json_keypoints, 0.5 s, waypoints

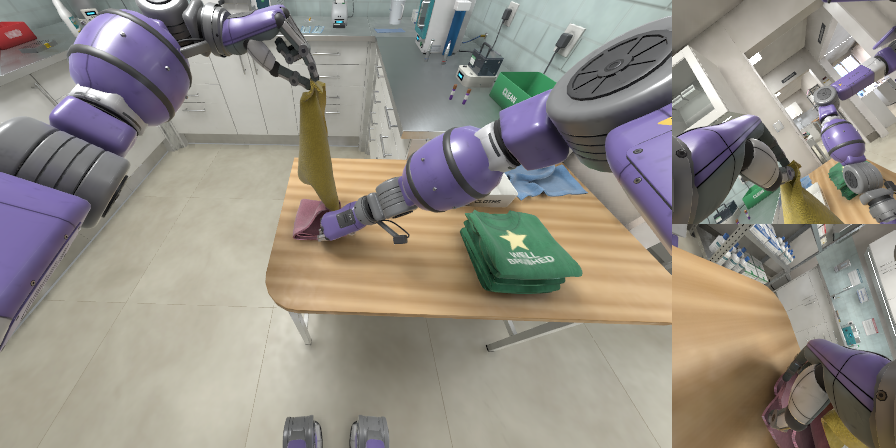R 516 6 816, 45 17 -88, -33 94 1, 30, tips 15 16 124, 15 78 126, 6 43 74, -10 40 66. L 594 47 1164, -6 -69 -72, 7 72 -70, 0, tips 18 -41 123, 16 -57 125, 6 -45 63, -11 -43 56. Base. Head 0 52. Camera 160 0 1310, 62 0 -78, 0 -100 0
{"right": {"points": [462.3, -14.1, 921.4, 524.1, -17.5, 815.6, 507.6, 29.2, 816.1], "thumb": [14.6, 16.1, 124.1], "index": [14.9, 78.1, 125.5], "middle": [6.1, 43.3, 74.2], "ring": [-10.2, 40.0, 65.8]}, "left": {"points": [601.3, 129.9, 1250.2, 594.8, 54.0, 1157.0, 593.5, 39.7, 1170.9], "thumb": [17.5, -41.0, 123.1], "index": [16.0, -57.3, 125.1], "middle": [6.4, -45.3, 62.6], "ring": [-10.7, -42.8, 55.5]}, "base": [0.0, 0.0, 0.000], "head": [-0.002, 0.902]}

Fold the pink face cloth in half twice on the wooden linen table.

{"right": {"points": [461.3, -10.6, 920.7, 521.0, -8.6, 814.9, 508.5, 26.9, 815.2], "thumb": [15.1, 24.4, 123.1], "index": [15.6, 69.5, 124.4], "middle": [6.1, 43.3, 69.6], "ring": [-10.2, 40.4, 61.7]}, "left": {"points": [601.5, 130.0, 1250.2, 595.0, 54.1, 1157.0, 593.7, 39.7, 1170.9], "thumb": [17.3, -55.7, 117.3], "index": [18.8, -39.0, 117.6], "middle": [6.4, -44.6, 62.7], "ring": [-10.8, -42.9, 55.5]}}
